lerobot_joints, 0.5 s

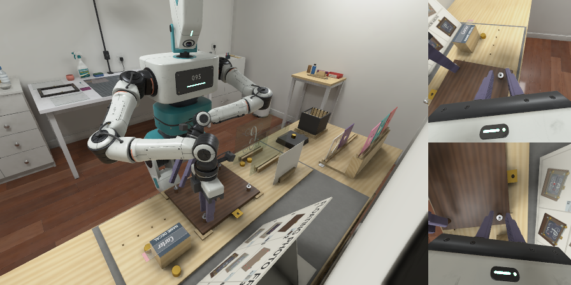R joints 67 42 -63 87 -107 99 -35, 520 -257 61, 1 2 -100, 96 -27 0, 34. L joints 78 -3 -100 101 -135 50 49, 345 -254 71, 23 -65 -73, -94 -33 0, 34. Torso joints 343. Base. Camera 864 -563 626, -61 58 -53, 68 74 3
{"right_j1.pos": 66.7, "right_j2.pos": 41.9, "right_j3.pos": -63.1, "right_j4.pos": 86.8, "right_j5.pos": -107.3, "right_j6.pos": 98.5, "right_j7.pos": -34.7, "right_grip.pos": 27, "left_j1.pos": 78.5, "left_j2.pos": -3.2, "left_j3.pos": -100.1, "left_j4.pos": 101.4, "left_j5.pos": -134.7, "left_j6.pos": 50.2, "left_j7.pos": 48.8, "left_grip.pos": 27, "t1.pos": 342.7, "forward.pos": 0.0, "left.pos": 0.0, "turn_left.pos": 0.0}

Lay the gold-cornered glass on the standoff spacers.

{"right_j1.pos": 57.1, "right_j2.pos": 46.8, "right_j3.pos": -51.6, "right_j4.pos": 93.8, "right_j5.pos": -91.6, "right_j6.pos": 84.2, "right_j7.pos": -39.6, "right_grip.pos": 27, "left_j1.pos": 88.7, "left_j2.pos": 9.0, "left_j3.pos": -92.7, "left_j4.pos": 115.3, "left_j5.pos": -122.3, "left_j6.pos": 57.1, "left_j7.pos": 48.8, "left_grip.pos": 27, "t1.pos": 342.4, "forward.pos": -0.1, "left.pos": 0.0, "turn_left.pos": 0.0}
